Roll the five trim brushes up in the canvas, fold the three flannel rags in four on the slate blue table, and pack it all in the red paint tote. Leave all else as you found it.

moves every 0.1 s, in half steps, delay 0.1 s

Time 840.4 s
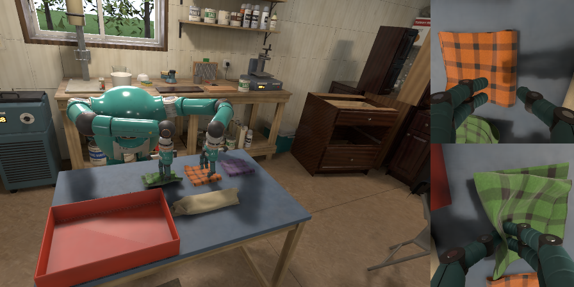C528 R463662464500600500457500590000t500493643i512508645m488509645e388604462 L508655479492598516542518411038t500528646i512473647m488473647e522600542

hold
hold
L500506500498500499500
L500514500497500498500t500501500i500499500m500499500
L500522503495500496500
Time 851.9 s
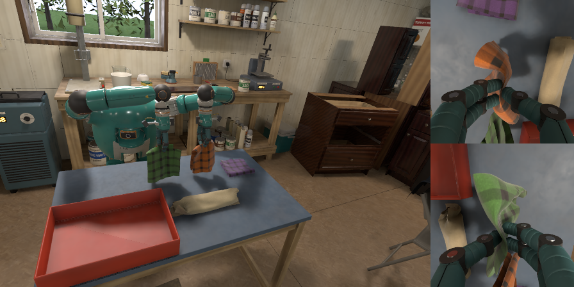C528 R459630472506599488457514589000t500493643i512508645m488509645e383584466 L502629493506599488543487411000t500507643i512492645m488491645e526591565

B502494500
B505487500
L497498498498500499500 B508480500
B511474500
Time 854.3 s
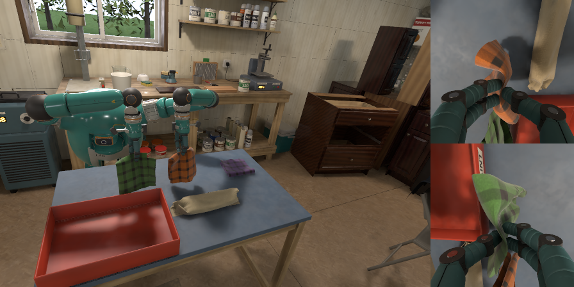C528 R436630449506599488457514589000t500493643i512508645m488509645e360584443 L479629470506599488543486411000t500507643i512492645m488491645e503591542

R492490497 L492490497
R485480490 L483480492
R476468486498500499500 L474468485498500499500
R471462482 L466462478
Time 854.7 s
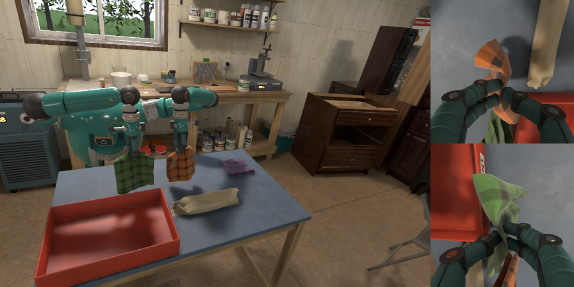C528 R434627447506599488457514589000t500493643i512508645m488509645e359583442 L477626468507599488543486411000t500507643i512492645m488491645e503590540

R469460478497500500500 L466462476497500500500
R470464474497500500500 L467464474497500500500
R471470472 L468470472497500500500
R471476472497502500500 L468476470
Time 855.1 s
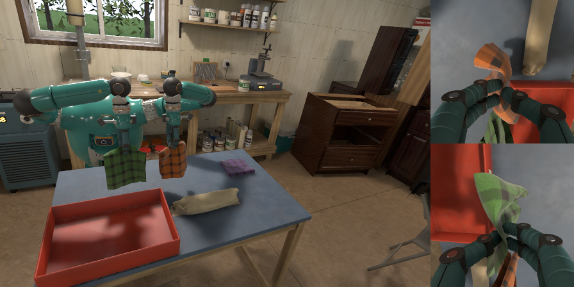C528 R428619442507599486457516589000t500493643i512508645m488509645e353580441 L470618463507599486543484411000t500507643i512492645m488491645e500587532

R471482472496500499500e469488494 L469482468497500498500
R471486469 L468488467497500498500
R473490463497500498500 L467492464496500499500
R475494457 L469494458496500499500
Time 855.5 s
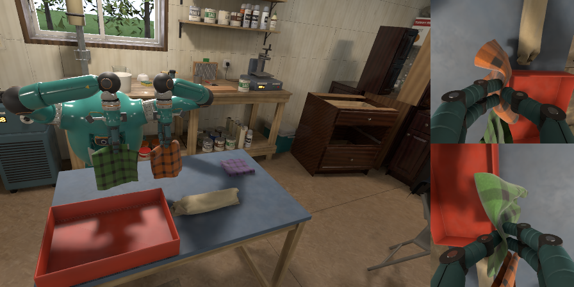C528 R422615436508598484457518589000t500493643i512508645m488509645e347578439 L463614456508598484543482411000t500507643i512492645m488491645e496584524

R475494455497500500500 L473494453
R474492452496500499500 L474494449497500498500
R477492449 L474494446
R478494447497500498500 L474494446496500499500e467492458
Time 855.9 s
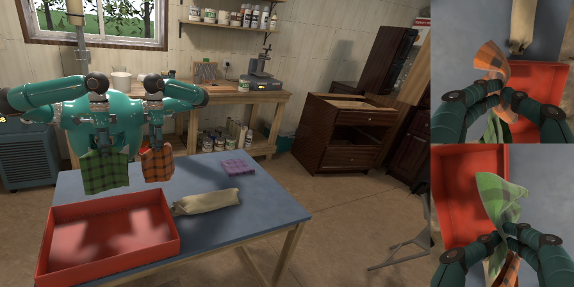C528 R416613424509598481458521588000t500493643i512508645m488509645e340580436 L457612444509598481542479412000t500507643i512492645m488491645e489583512

R481496447 L477496446496500499500e466490463
R481496447496500499500 L478498447496500499500
R484496449496500499500 L480498448496500499500
R486498450496500499500e488498499 L483498451497500498500
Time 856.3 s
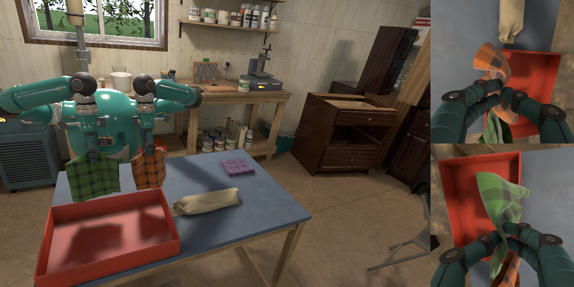C528 R412613414510597479458523588000t500493643i512508645m488509645e337581435 L453612433510597479542477412000t500507643i512492645m488491645e483581506

R488498454497502498500 L486498453497500498500
R488498460497500498500 L485502458496500499500
R490510461 L487512462
R491520463 L489522463500500500500
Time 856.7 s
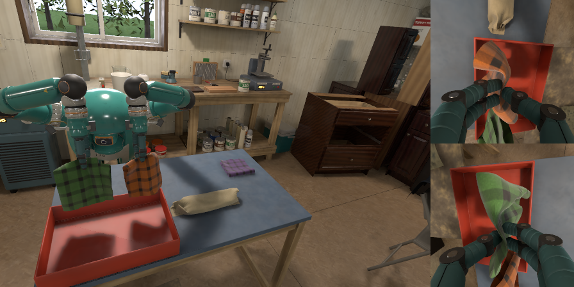C528 R410613404511597477458525587000t500493643i512508645m488509645e335581434 L450612423511597477542474413000t500507643i512492645m488491645e476581499

R493534467 L490536464
R495544468502502501500 L492548468502500501500
R498548473 L497554475
R502548481502500501500 L502554481502500501500
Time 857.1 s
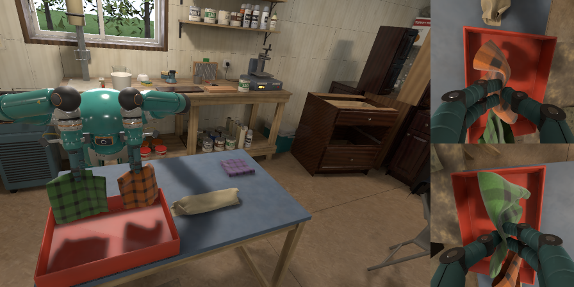C528 R408620396510597478458525588000t500493643i512508645m488509645e335585432 L448620416510597478542476413000t500507643i512492645m488491645e472585493

R506546487504500501500 L503552487503500502500
R505544491504500501500 L503550490504500501500
R503538492503500502500 L503540492
R501528496e501506498 L502530497502500501500
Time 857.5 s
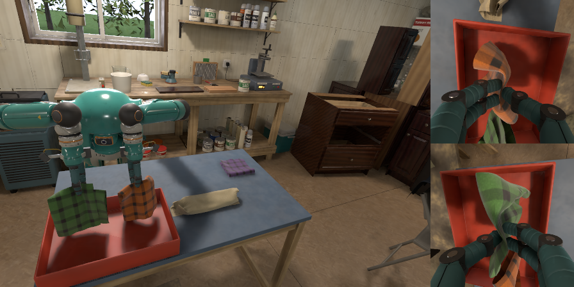C528 R409630394509598480458522588000t500493643i512508645m488509645e336591430 L448631413510598481542478412000t500507643i512492645m488491645e472591490

R501514498 L503516500
R500502500501500498500
hold
hold
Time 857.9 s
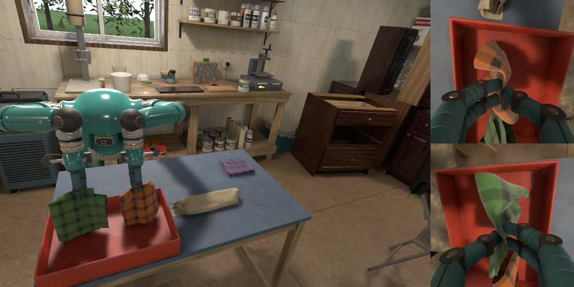C528 R409633393509598481458521588000t500493643i512508645m488509645e336592430 L449634413509598481542479412000t500507643i512492645m488491645e472593490

hold
hold
hold
hold
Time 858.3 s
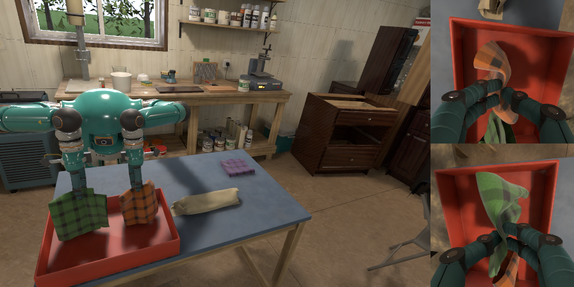C528 R409633393509598481458521588000t500493643i512508645m488509645e336592430 L449634413509598481543479412000t500507643i512492645m488491645e472593490

hold
hold
hold
hold
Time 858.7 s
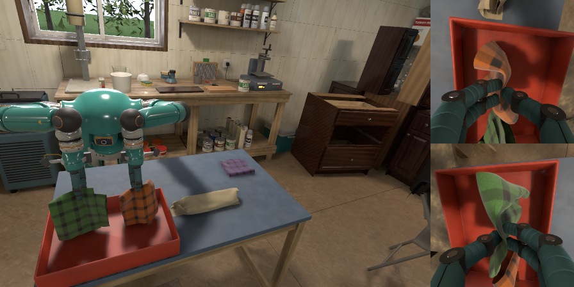C528 R409633393509598481458521588000t500493643i512508645m488509645e336592430 L449634413509598481543479412000t500507643i512492645m488491645e472593490

hold
hold
hold
hold
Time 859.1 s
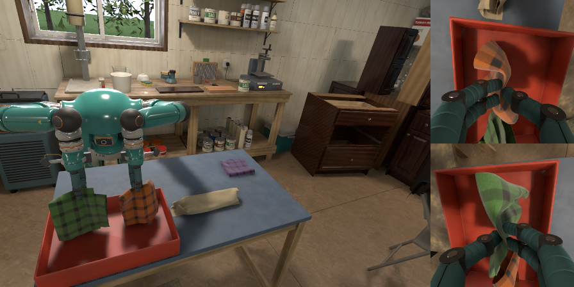C528 R409633393509598481458521588000t500493643i512508645m488509645e336592430 L449634413509598481543479412000t500507643i512492645m488491645e472593490

hold
hold
hold
hold
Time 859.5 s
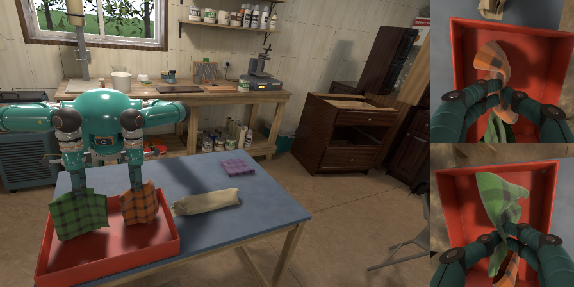C528 R409633393509598481458521588000t500493643i512508645m488509645e336592430 L449634413509598481543479412000t500507643i512492645m488491645e472593490

hold
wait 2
R501504496 L501504496
R505508491 L503510492
R506516487497500500500 L506518487498500499500
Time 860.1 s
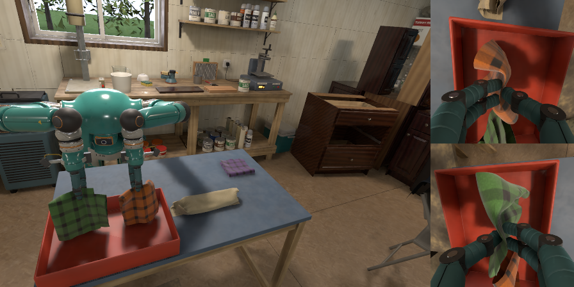C528 R409633393509598481458521588000t500493643i512508645m488509645e336592430 L449634412509598481543479412000t500507643i512492645m488491645e472593490

R508518483496500499500 L508520483
R509520482 L508522481497500498500
R511518480497500498500 L508522481
R509520482 L509522482496500499500
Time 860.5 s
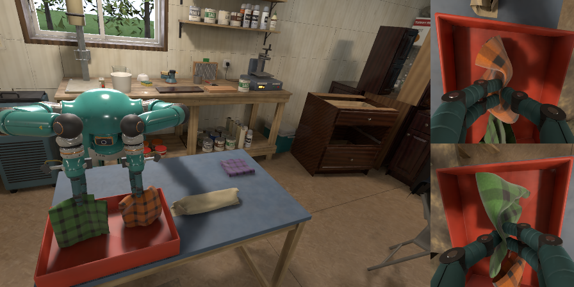C528 R411637390510597479458523588000t500493643i512508645m488509645e338594430 L450638409510597480542477412000t500507643i512492645m488491645e471595488

R508520481496500499500 L509520482496500499500
R509520479494500498500 L511520480494500498500
R511520480 L508520481
R509520482497500498500 L508520481497500498500
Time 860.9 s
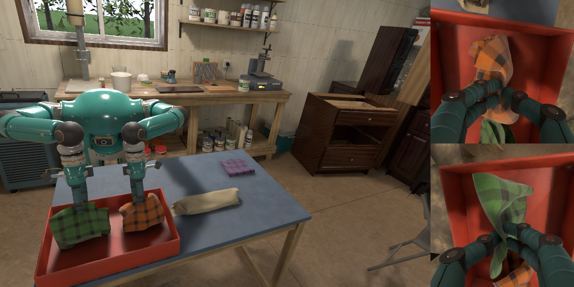C528 R413642385511597476458526587000t500493643i512508645m488509645e340597429 L453643404511596476542474413000t500507643i512492645m488491645e470599487

R508520481494500498500 L511520480495500496500
R507520478494500498500 L511520480
R511520480497500498500 L508520481496500499500
R511520480497500498500 L508520481494500498500
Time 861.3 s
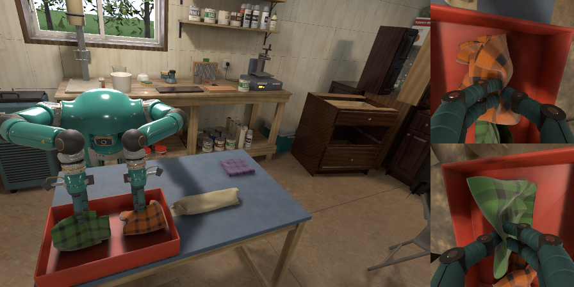C528 R415646381512596474459529586000t500493643i512508645m488509645e342600429 L455647400513596474542471414000t500507643i512492645m488491645e469600485

R508520481494500498500 L511520480494500498500
R508520481494500498500 L509518482494500498500
R511520480494500498500 L509518482494500498500
R511520480494500498500 L509518482495500496500
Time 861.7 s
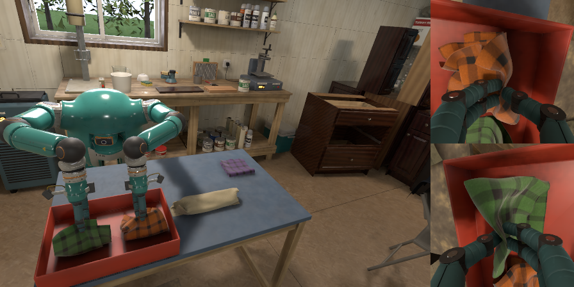C528 R417650377514595471459533585000t500493643i512508645m488509645e344602429 L457651396514594470541467415000t500507643i512492645m488491645e468603484

R509522482494500498500 L508520481495500496500
R508522481494500498500 L508518481494500498500
R508520481495500496500 L509518482494500498500
R507514485495500496500 L507514485
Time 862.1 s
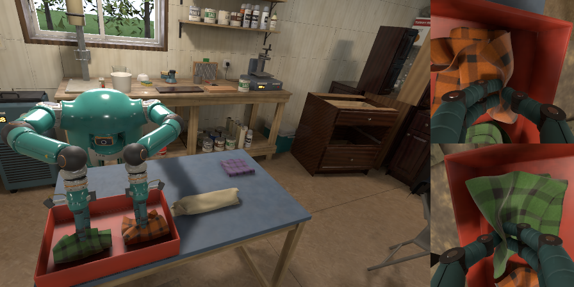C528 R419655372515593467460537584000t500493643i512508645m488509645e346606429 L459655391516593467541463416000t500507643i512492645m488491645e467606483

R506510489 L504510488498500499500
R502506494 L502506494498500499500
R501502498 L503502500
hold
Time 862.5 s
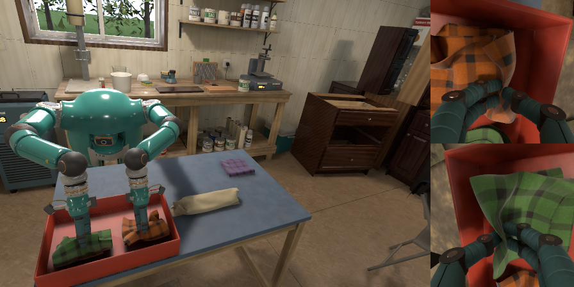C528 R420657370517592465460539583000t500493643i512508645m488509645e347607429 L460657389517592465540461417000t500507643i512493645m488491645e465608482

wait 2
R500500500 L500500500
R501502498 L501502498
R501504496 L501504496
R503510492498500499500 L503508492497500500500
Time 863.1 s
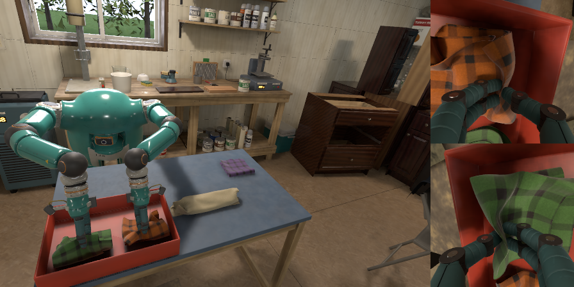C528 R421657370517592465460539583000t500493643i512508645m488509645e347607429 L460657389517592465540461417000t500507643i512493645m488491645e466608482

R506514489496500499500 L503512490
R506516489 L504514488497500498500
R506516489497500498500 L504514488
R504516488e503504502 L504514488497500498500
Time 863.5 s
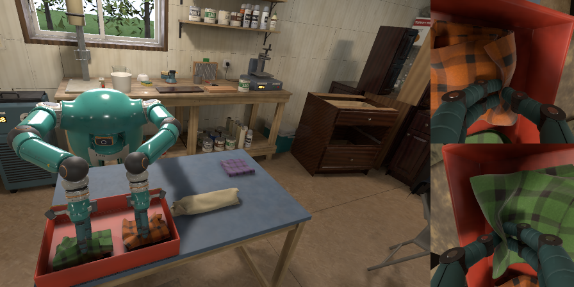C528 R422660368517591463461541582000t500493643i512508645m488509645e349609429 L461660386518591463540459418000t500507643i512493645m488491645e464609481

R504516488497500500500 L503514490
R506516489497500500500 L505516491497500500500
R505518491 L503516490497500500500
R503516490498500499500 L503514490
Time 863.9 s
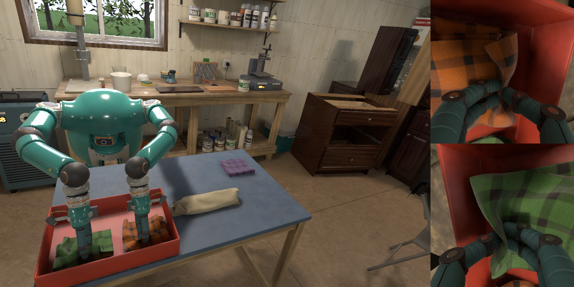C528 R423664365518590461461543582000t500493643i512508645m488509645e351611430 L462663384519590461540457419000t500507643i512493645m488492645e463612480

R503512492 L501512493498500499500t500483491
R502508497498500499500 L501510496
hold
hold
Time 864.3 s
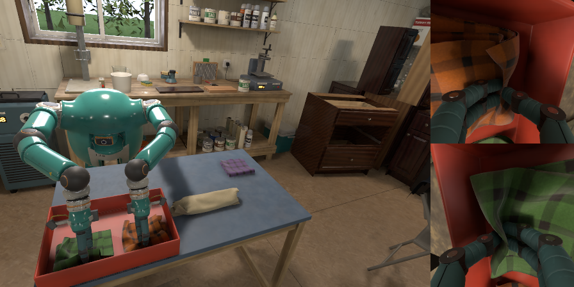C528 R423666364519590460461544581000t500493643i512508645m488509645e352612430 L462664383519590460539456419000t500507643i512493645m488492645e462613479

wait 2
R501500498 L501504498t500485492i500511495m500512495
R500496497t500512494i500490496m500489496 L501498498t500487494i500510496m500510496
R501494498t500501499i500499499m500498499 L501496498t500492496i500506497m500507497
R502494497t500492502i500506501m500505501 L501496498t500502500i500498500m500499500
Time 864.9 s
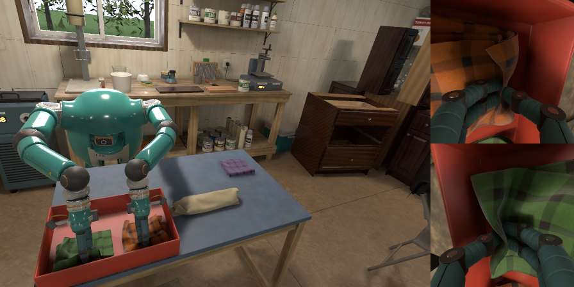C528 R423666364519590460461544581000t500492644i512508645m488509645e352612430 L462664383519590460539456419000t500507643i512492645m488491645e462612479

Rt500489502i500510501m500508501 L501496498t500510502i500492501m500492501
R501496498i500508501 L501496498t500510503i500492502m500492502
R500494497t500492501i500508501m500508501 L500494497t500512502i500490501m500490501
R501494498t500496500i500504500m500504500 L500494497t500506501i500494501m500495501
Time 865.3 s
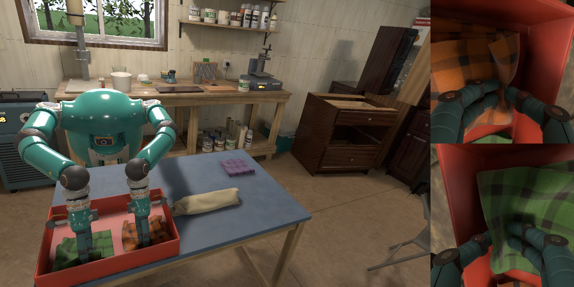C528 R424664363519590460461544581017t500482646i512516646m488516646e353612431 L463663382519590461539456419014t500516645i512485646m488485646e461612479

R501494498t500495500i500506500m500506500 L501494498t500506500i500493500m500494500
R501494498t500497500i500503500m500504500 L501494498
R501492498t500495500i500505500m500506500 L501492498t500505500i500494500m500494500
R500488497m500504500 L501490498
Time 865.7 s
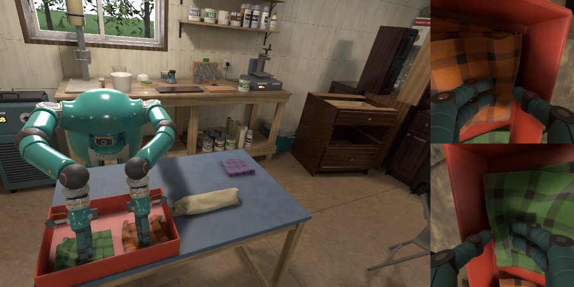C528 R424663363519590460461544581027t500477646i512522647m488522647e353611431 L463661382519590460539456419027t500523645i512479646m488479646e460611479

R500484497t500496500i500505500m500504500 L501484498t500504500i500496500m500495500
R500478500i500503500 L501478498m500497500
R500470503 L500470500
R499462502 L499462502
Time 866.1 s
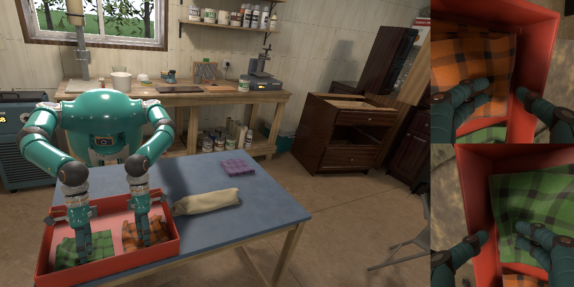C528 R424660363519590461461544581036t500473646i512526647m488526647e354610431 L463658382519590460539456419037t500527646i512474647m488474646e459610479

R497456508 L498454506
R494452511 L494450511
R492448517 L492448517
R490452523 L490450523
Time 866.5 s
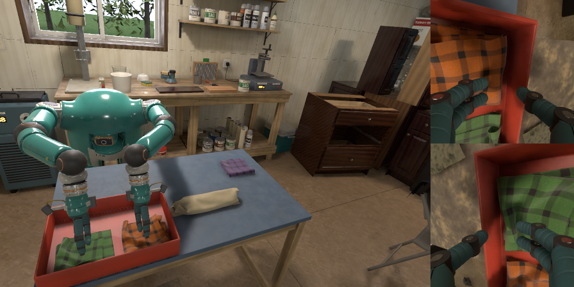C528 R423650364519590460461544581037t500472646i512527647m488527647e353605432 L462649383519590460539456419038t500528646i512473647m488473646e460605479

R487460526e471466495 L490458525
R489470524e472474496 L490470523
R493484515 L493484512
hold
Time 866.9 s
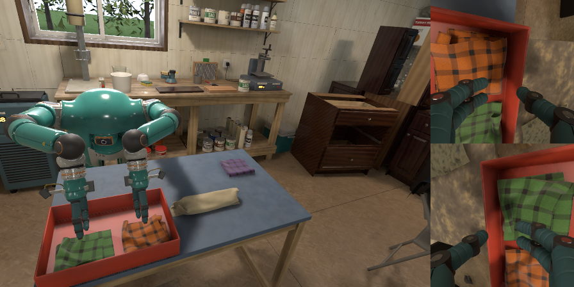C528 R421641369519590460461544581037t500472646i512527647m488527647e347599431 L460640388519590460539456419038t500528646i512473647m488473646e464599483

hold
hold
R500500500 L510496516503500500500
L520490533506500502500t500501500i500499500m500499500
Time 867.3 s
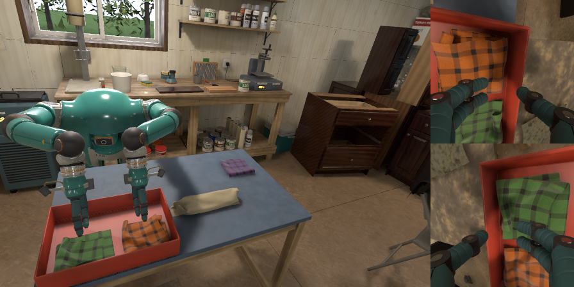C528 R421641370519590460461544581037t500472646i512527647m488527647e346599430 L460639389519590461539456419038t500528646i512473647m488473646e465599484

L533482552508500503500
L540480565511500506500t500501500i500499500m500499500
L545478572511500506500t500501500i500499500
L543480568511502506500
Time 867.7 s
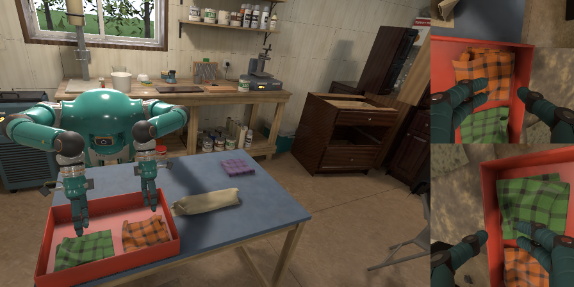C528 R421641370519590460461544581037t500472646i512527647m488527647e346599430 L466636399517592466540462417039t500529646i512473647m488472647e474596490

L528488542e529486528
L509498515504500501500
hold
L498500499
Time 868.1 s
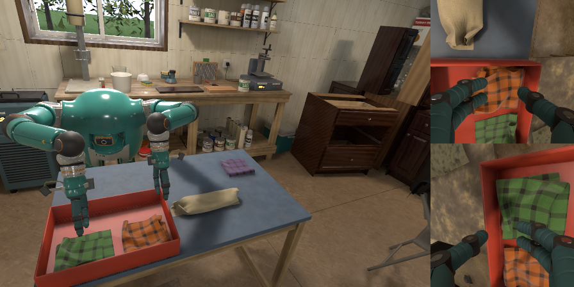C528 R421641370519590460461544581037t500472646i512527647m488527647e346599430 L472634409514594470541467415040t500529646i512472647m488472647e481594497

L503498505i500499500m500499500
L519490530503500502500
L537486557508500503500
L549488570509500505500
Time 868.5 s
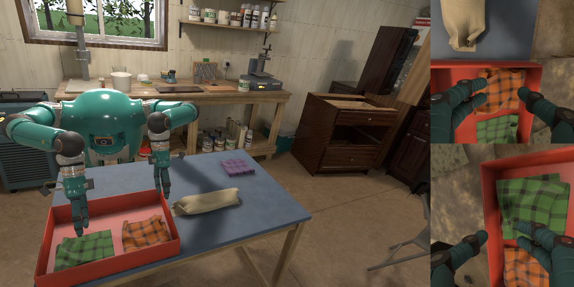C528 R421641370519590460461544581037t500472646i512527647m488527647e346599430 L473633412514595471541468414041t500529646i512471647m488472647e483594498

L553496572509500505500
L554502571509500505500
L555504569508500503500
L555506569508500503500
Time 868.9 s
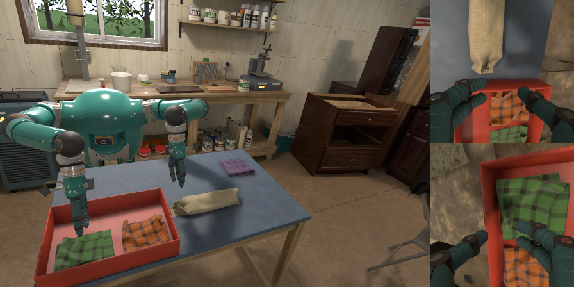C528 R421641370519590460461544581037t500472646i512527647m488527647e346599430 L485632429510597478542476413041t500529646i512471647m488471647e495594514

L555506569508500503500
L553506568508500503500
L553506568508500503500
L555506569508500503500e521500560
